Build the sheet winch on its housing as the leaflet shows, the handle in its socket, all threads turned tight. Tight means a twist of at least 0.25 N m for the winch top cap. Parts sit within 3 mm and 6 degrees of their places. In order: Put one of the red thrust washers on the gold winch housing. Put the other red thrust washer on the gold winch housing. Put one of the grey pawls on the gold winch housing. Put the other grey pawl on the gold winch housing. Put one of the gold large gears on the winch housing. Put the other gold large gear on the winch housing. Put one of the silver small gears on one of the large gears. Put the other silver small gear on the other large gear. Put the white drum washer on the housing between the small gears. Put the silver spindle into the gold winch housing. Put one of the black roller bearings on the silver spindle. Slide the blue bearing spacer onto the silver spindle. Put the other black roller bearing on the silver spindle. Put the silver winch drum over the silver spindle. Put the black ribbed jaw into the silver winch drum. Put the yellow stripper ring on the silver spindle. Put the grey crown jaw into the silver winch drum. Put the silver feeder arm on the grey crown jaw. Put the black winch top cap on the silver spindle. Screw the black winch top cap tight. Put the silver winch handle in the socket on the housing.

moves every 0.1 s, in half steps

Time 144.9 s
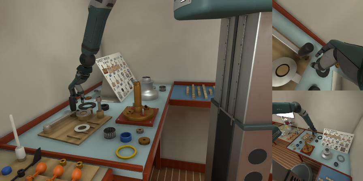C518 R427580480514599497410514542014t515526625i516567626m506543574e486450452

R572452524500510500500
R566458522500510500500
R546472517498508499500
R523488509
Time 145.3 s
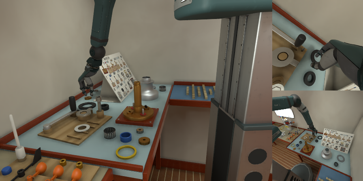C518 R439573484513599496413514548014t515526625i516567626m506543574e489437456

hold
R502500501
hold
R500498500
R493488500500498500500
R480476497
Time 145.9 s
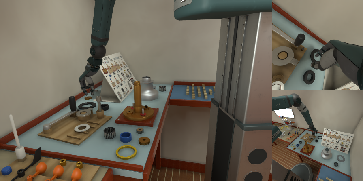C518 R439572484514599496413514547014t515526625i516567626m506543574e489435457

R450470493498496499500
R421468487497494498500
R400470483497494501500
R391474482498494503500
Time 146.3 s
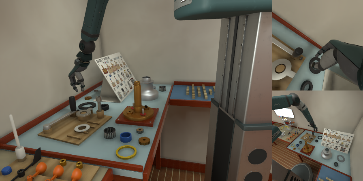C518 R425565482515599495411515544014t515526625i516567626m506543574e487435452

R393478483498494503500
R403482485
R427488488499496502500
R453492492501498503500
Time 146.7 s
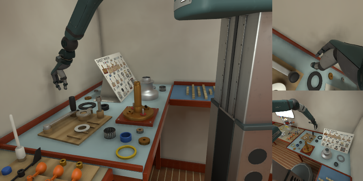C518 R405562479514599494410515541014t515526625i516567626m506543574e484445447

R477496495
hold
hold
hold
hold
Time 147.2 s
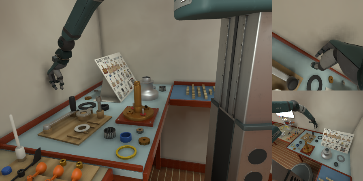C518 R402561479513599494409514540014t515526625i516567626m506543574e484447447

hold
R502500501
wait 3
B495500500
B483500500
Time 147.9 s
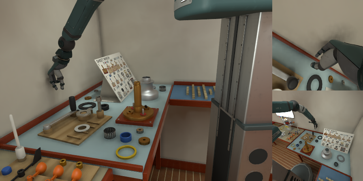C518 R403562479513599494410514540014t515526625i516567626m506543574e484447447

B467500500
B456500500
B454500499
R500500500 B462500499
